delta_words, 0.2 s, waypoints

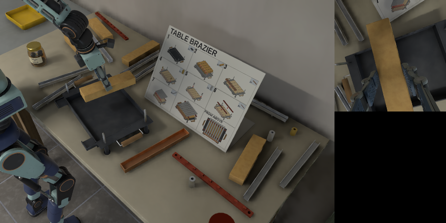R -235 792 914, 16 97 19, 52 8 -85, 53. Base. Camera 963, 0 72 69, 100 -1 0

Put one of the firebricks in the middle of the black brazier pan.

R left 12 down 42 near 38 ccw 4 close 12 B500500500
